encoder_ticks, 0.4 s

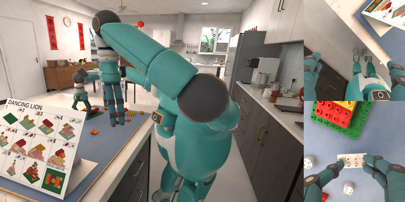R joints 94 88 -88 82 -75 82 41, 478 -480 82, 0 -1 -100, -88 47 0, 37, tips 0 -29 146, 12 25 147, -12 25 147. L joints 115 58 -58 92 -65 115 -22, 415 146 322, 0 0 -100, 0 -100 0, 126, tips 0 75 145, 12 -74 147, -12 -74 147. Torso joints 476. Base. Camera 506 598 502, -43 -85 -31, -90 44 4
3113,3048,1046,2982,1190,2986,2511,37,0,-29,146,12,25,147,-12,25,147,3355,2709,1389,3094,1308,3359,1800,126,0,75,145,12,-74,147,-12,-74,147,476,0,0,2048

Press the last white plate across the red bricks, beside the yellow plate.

3109,3076,1049,2896,1200,3019,2587,22,0,-14,142,12,15,144,-12,12,143,3355,2709,1389,3094,1308,3359,1800,126,0,75,145,12,-74,147,-12,-74,147,476,0,0,2048
